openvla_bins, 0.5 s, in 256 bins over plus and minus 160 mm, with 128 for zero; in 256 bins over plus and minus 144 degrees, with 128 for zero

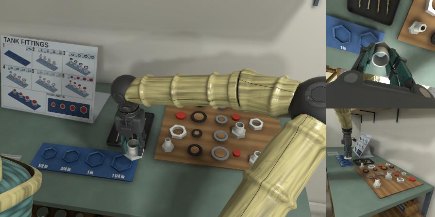R -96 121 993, 2 74 67, 99 10 -14, 38. Base. Camera 869, -1 -74 -67

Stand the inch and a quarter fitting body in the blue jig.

95 149 139 128 127 127 80 128 128 128
